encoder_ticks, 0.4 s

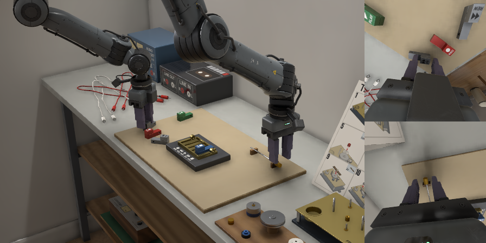R joints 15 11 -19 51 -30 -58 -48, 440 -229 56, 0 0 -100, -100 0 0, 35. L joints -17 13 -15 81 -15 -60 -28, 256 228 40, 0 0 -100, -86 -51 0, 38. Torso joints 786. Base. Camera -456 -1271 807, 45 79 -42, 86 -51 -5
2219,2172,1828,2623,1711,1388,1504,35,1855,2197,1878,2964,1873,1369,1729,38,786,0,0,2048

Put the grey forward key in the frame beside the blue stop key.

2219,2172,1828,2623,1711,1388,1504,35,1857,2197,1878,2961,1872,1371,1729,13,786,0,0,2048
